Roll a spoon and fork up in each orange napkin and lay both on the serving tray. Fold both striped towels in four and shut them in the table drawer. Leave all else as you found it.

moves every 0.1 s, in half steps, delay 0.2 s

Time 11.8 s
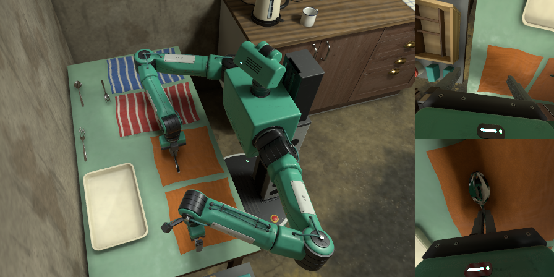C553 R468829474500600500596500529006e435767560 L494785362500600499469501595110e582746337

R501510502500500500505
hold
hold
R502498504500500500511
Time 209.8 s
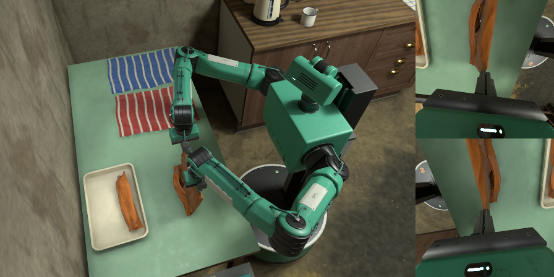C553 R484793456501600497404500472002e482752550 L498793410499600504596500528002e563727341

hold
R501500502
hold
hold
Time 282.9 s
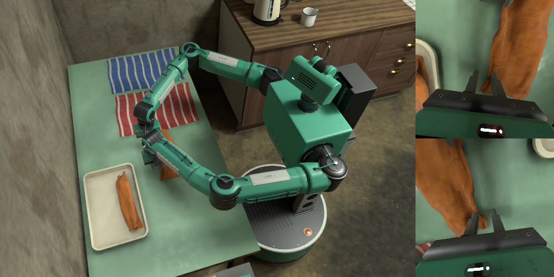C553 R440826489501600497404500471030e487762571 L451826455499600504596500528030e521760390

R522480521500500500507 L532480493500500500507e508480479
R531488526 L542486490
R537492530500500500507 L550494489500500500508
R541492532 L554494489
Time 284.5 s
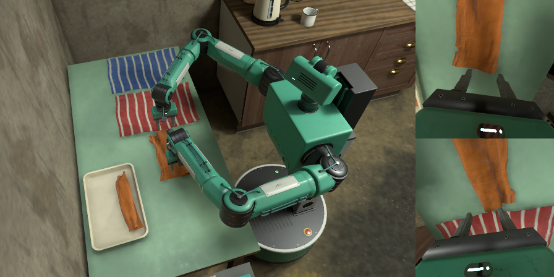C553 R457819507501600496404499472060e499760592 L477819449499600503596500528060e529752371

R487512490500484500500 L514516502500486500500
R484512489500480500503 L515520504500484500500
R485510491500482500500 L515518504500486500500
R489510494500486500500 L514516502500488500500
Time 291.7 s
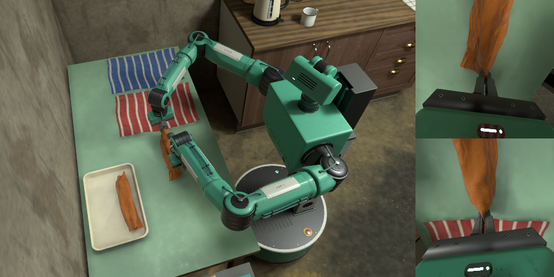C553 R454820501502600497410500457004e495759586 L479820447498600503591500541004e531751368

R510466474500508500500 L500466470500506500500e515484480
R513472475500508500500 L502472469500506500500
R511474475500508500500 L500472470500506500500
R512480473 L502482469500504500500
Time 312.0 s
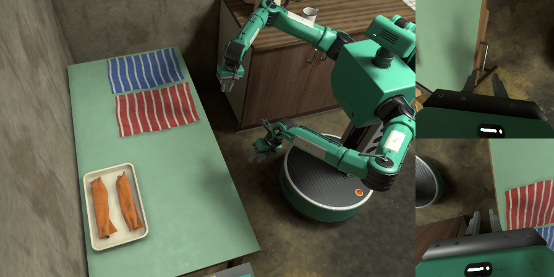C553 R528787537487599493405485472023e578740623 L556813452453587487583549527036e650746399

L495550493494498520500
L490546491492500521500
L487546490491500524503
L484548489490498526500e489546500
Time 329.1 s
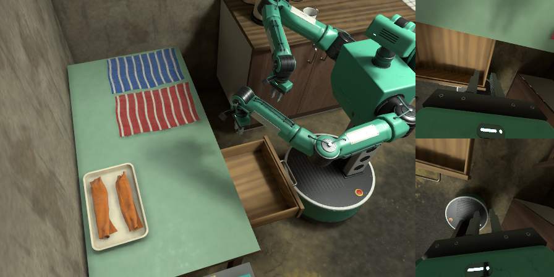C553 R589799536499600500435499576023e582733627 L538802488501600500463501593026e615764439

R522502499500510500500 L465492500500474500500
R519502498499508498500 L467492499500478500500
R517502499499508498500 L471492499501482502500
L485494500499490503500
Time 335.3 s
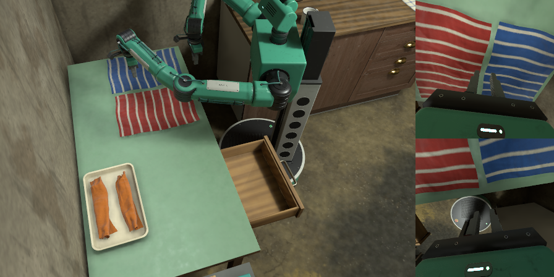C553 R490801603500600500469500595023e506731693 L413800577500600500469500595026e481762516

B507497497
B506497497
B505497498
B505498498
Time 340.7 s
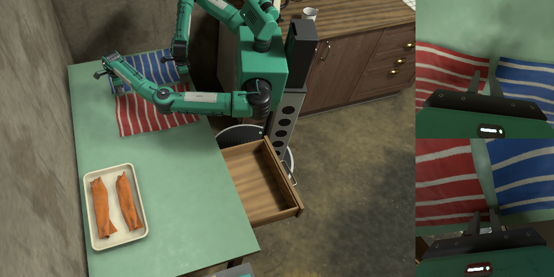C553 R473828591502600493473507596023e484747683 L393828569502600494473507596023e461776509

R502514499 L504516498
R501512497 L504512498
R501506497
L501500497
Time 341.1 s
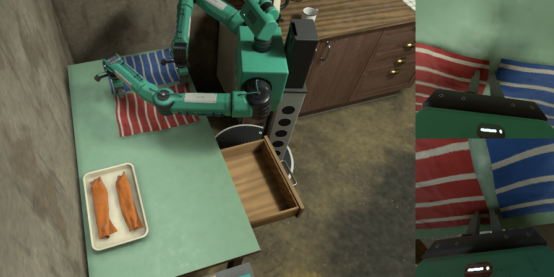C553 R473832591502600493473507596023e483749683 L393832569502600494473507596023e461778509

hold
hold
R502502499 L503502497
R501502497500500500497 L503502497498498501497
R503502497
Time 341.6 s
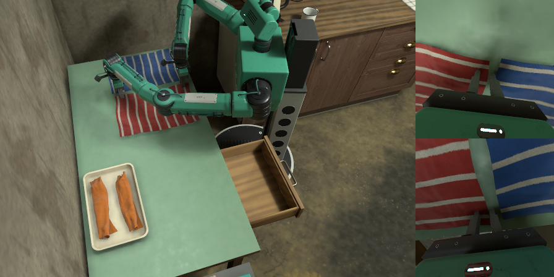C553 R473832591502600493473507596023e483750683 L393832569502600494473507596023e461778509

R503502497500500500495 L502504495500500500494
R504502494 L503504492
R504502494500500500493 L503502492500500500493
R503502492 L503502492
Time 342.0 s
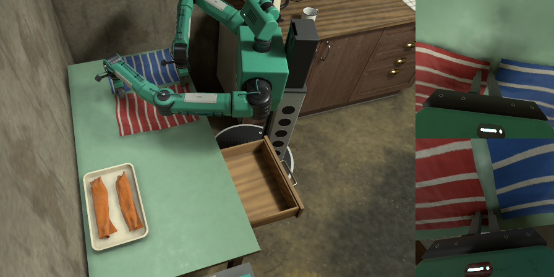C553 R473832591502600494473507596016e483750682 L393832568501600494473506596016e461778509

R504504494500500500497 L503504492500500500497
R504504494 L503504492
R504504494500500500497 L503504492499500498497e503496501
R504504494 L503504492
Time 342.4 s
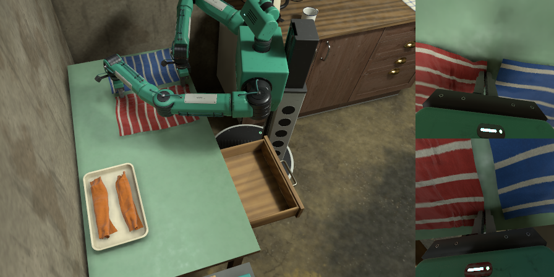C553 R474832590501600493473507596006e482750682 L393832568501600494473507596005e461778507

R502504495 L503504492
R502504495 L503504492
R504504494 L503504492
L503504492
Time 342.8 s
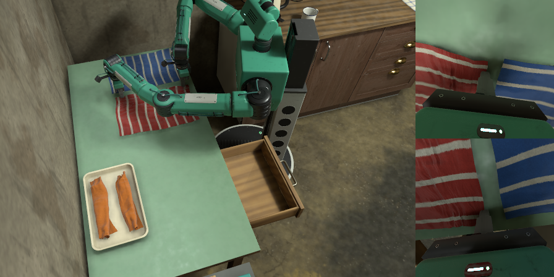C553 R474832590501600493473507596000e482749681 L393832567502600493473507596000e461777507

hold
hold
hold
R501498497502500499509 L501498497503500501509
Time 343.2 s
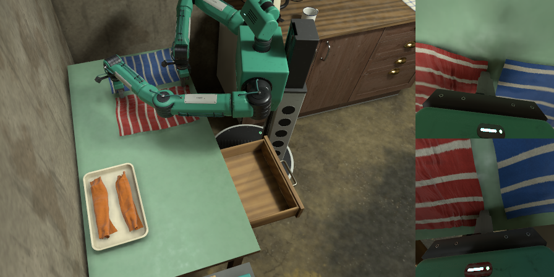C553 R474832589501600493473507596000e482749681 L393832566502600493473507596000e461778506

R502490499504500500514 L501490497503500501514
R502484499 L501482497505498502500
R502480499505500502506 L504478498505500502506
R505486491 L505486491505500502500
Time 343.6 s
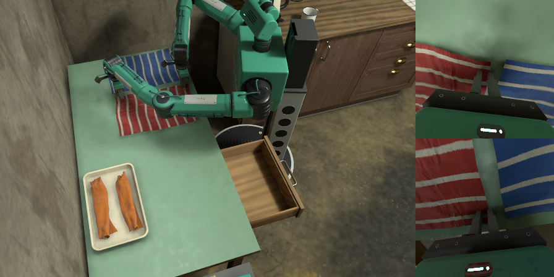C553 R474831589501600495473505596014e481748680 L393831566501600495473505596014e461777504

R505494481505500502506e484486470 L507494482504500500506
R507500475505500502500 L508500474504500500500
R507500477 L507500475505500502500
R505506487503500501500 L504504485
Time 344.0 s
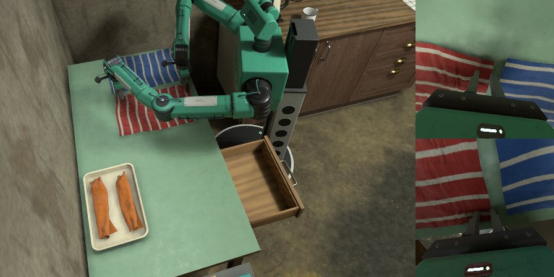C553 R475829586500600499473501596026e479745675 L394829563500600499473502596026e460778498

R503512497 L504510494
R502514499 L504514500
R502514499 L502514499
L502508499
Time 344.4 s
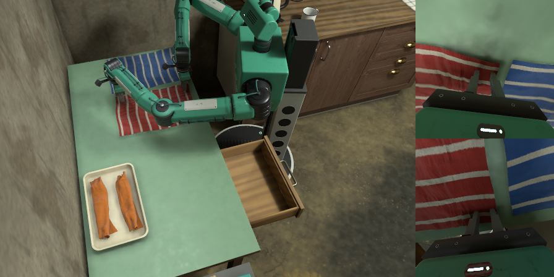C553 R475832585500600500473500596026e477746672 L395831562500600500473500596026e461780495

R502502499
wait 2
R501494502 L501494502
R499488507 L501488506
R498490510 L500490509
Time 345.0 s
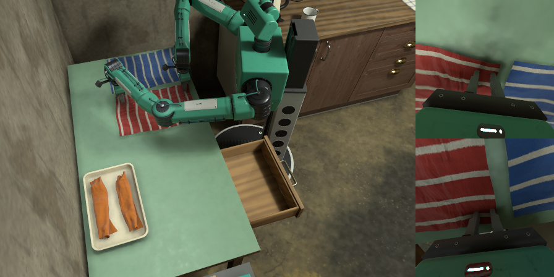C553 R475832585500600500473500596026e477747672 L395832562500600500473500596026e461780496

R500498509 L501496508
R500504504 L502502504
R500506500 L500506500
R502506499 L501506497
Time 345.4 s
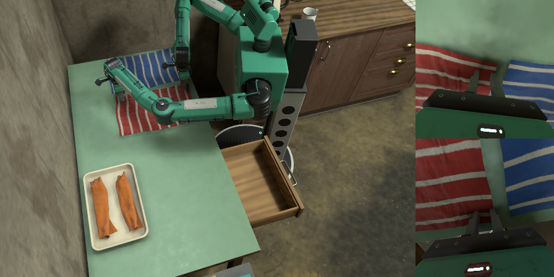C553 R475831587500600500473500596026e478747674 L394831563500600500473500596026e461779498

R502504499 L502504499
R502502499 L504502498
hold
L502502499
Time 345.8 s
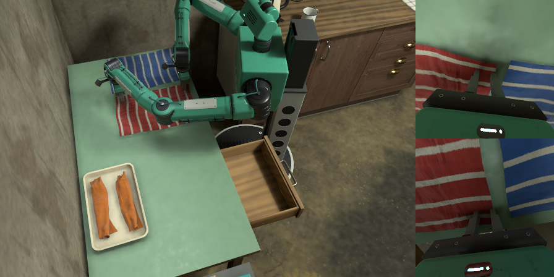C553 R475832587500600500473500596026e478747674 L394832563499600500473500596026e461780498

R502502499500500500497 L502502499500500500497
hold
hold
hold
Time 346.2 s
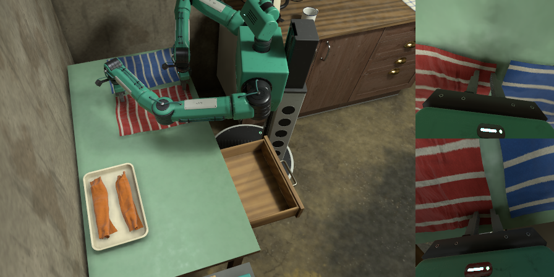C553 R475832587500600500473500596023e478747674 L394832563499600500473500596023e461780498

R503502501502500499495 L502502499502500499495
R501502502 L501502502
R501502502500500500496 L501502502500500500495
hold
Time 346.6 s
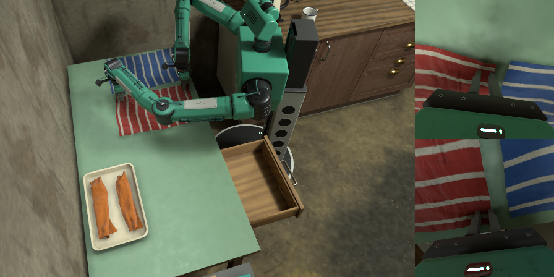C553 R475832587500600500473500596018e478747674 L394832563500600500473500596018e461780498

R502502504500500500495 L501502502500500500496
L501502502
R501502502500500500497 L501502502500500500497
R501502502 L502502504
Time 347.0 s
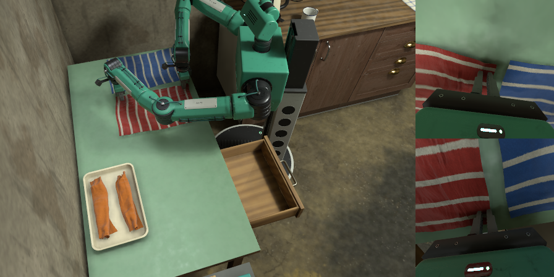C553 R475832587500600500473500596010e479747675 L394832564499600500473500596010e461780499

R501502502500500500503
R501502502
hold
R501502502503500501497 L503502501502500499497
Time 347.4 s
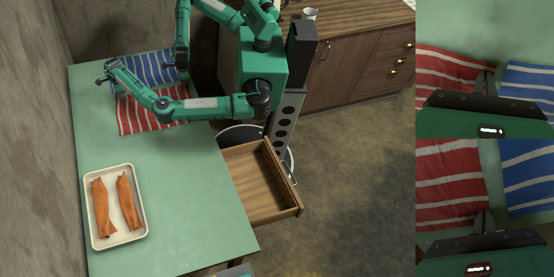C553 R474832588500600499473501596005e479747676 L394832564499600500473500596005e461780499

hold
R500502500500500500506 L503502501500500500506
hold
hold
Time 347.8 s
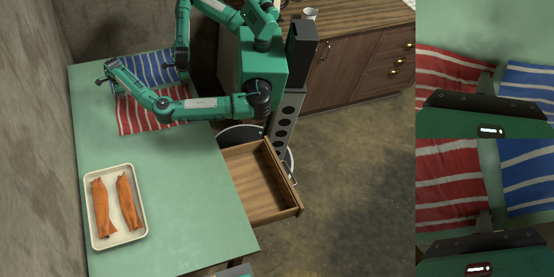C553 R474832588500600500473500596000e479747675 L394832564500600500472500596000e461780499

R502502499
R502502499500500500497 L502502499502500499497
L501502502
R503502501
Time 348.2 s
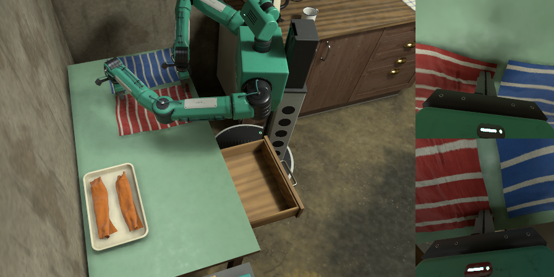C553 R474832588500600500473500596000e479747676 L394832565499600500473500596000e461780499

hold
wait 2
R502492499 L503492501497500499500
R502482499497500499511 L503482501495500498511e498482521
R500482500 L501482502
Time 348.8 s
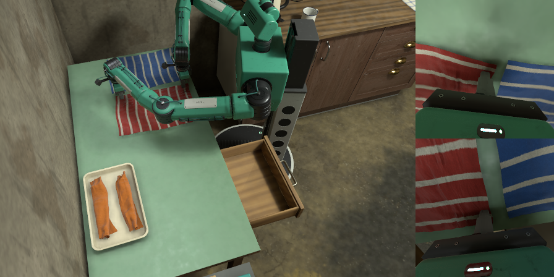C553 R474832588500600499473500596000e479747676 L394832565500600500472500596000e461780500

R500490500497500499525 L503488501498500501519
L503496501
R500498496500500500511 L501496502500500500511
hold
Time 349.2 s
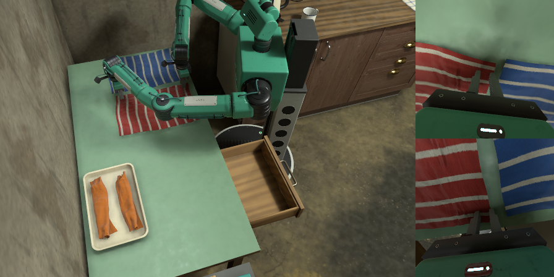C553 R474830588501600498473502596025e480747677 L394830565500600498472502596025e460777502

hold
R502502499 L503502501
R502506499 L502506499
R500510500 L502510499
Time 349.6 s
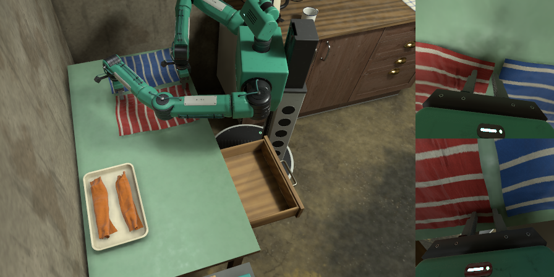C553 R474830588501600498473502596036e480747677 L393830566501600498472503596036e460777503

R500512500 L501512497
R502512499 L502510499
R504510498500500500497 L504508498501500502497
R503506497 L504506498501500502496
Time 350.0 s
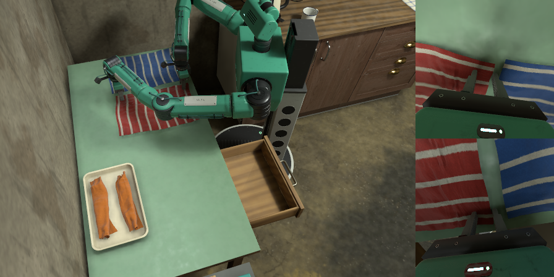C553 R474832588501600498473502596036e480748677 L393832566501600498472503596036e461778503

R503506497500500500495 L503506497500500500490
R502506495 L502506495499500498497
R504506494500500500495e496496491 L503504492499500498497
R504506494e496496491 L503506492
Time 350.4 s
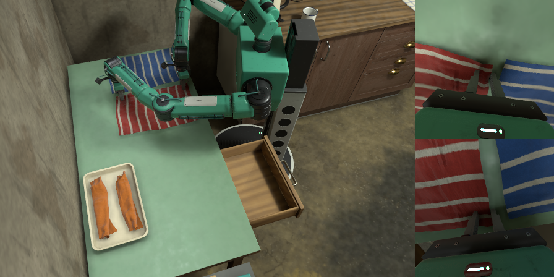C553 R474832588500600498473502596029e479748676 L393832566500600498472502596026e461779502

R504506494500500500495e496504495 L503506492500500500490
R505506491 L503504492
R505506491499500498495 L505504491499500498496
R505506491 L504504489
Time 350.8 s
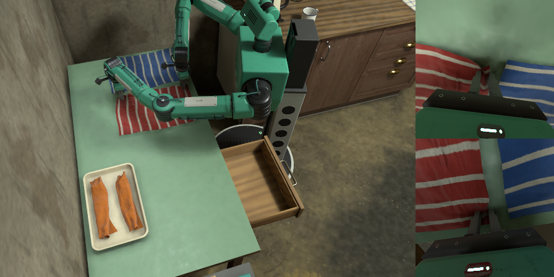C553 R474832587500600499473501596019e479747675 L394832565500600498473502596018e461779501

R505506491498500501495 L504504489500500500495
L502506490500500500500
R506506493500500500497 L503504492500500500497
R506506493 L503504492
